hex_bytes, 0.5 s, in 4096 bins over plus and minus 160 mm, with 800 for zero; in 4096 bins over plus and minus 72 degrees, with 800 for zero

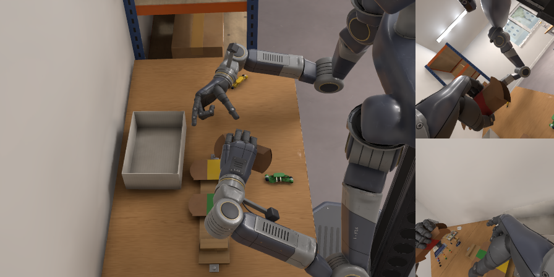R -38 1073 981, 21 21 -95, -97 -7 -23, 72, tips 16 -13 123, 16 106 123, 7 43 74, -10 40 66, -22 39 60. L 37 1010 809, 1 66 75, -32 72 -62, 41, tips 15 -16 124, 21 -74 125, 4 -70 124, -12 -79 121, -27 -76 109. Base. Camera 1993, -4 76 65, 100 5 0

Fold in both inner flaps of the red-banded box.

C507197816E49048383F080080080080080080080080080080080080080080080060F5668DE99F7136F2BAF800800800800800800800800800800800800800800800800800800
